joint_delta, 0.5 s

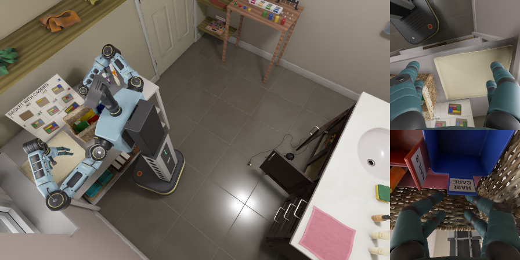R joints 111 37 -124 110 -51 69 -15, 336 -103 896, -44 17 -88, -36 -93 0, 34, tips 19 -25 131, 19 25 131, -19 24 131, -19 -24 131. L joints 133 88 -114 131 -77 100 105, 346 315 1022, 4 -3 -100, 50 87 0, 112, tips 19 66 131, 19 -66 131, -19 -66 131, -19 66 131. Torso joints 662. Base. Camera -588 424 2210, 17 -41 -90, -94 -33 -3

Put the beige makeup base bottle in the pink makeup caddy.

R623699490536528603567503t500498500i500502500m500502500r500498500 L499500499501499499500500i500500500m500500500r500500500 T501 B500500500
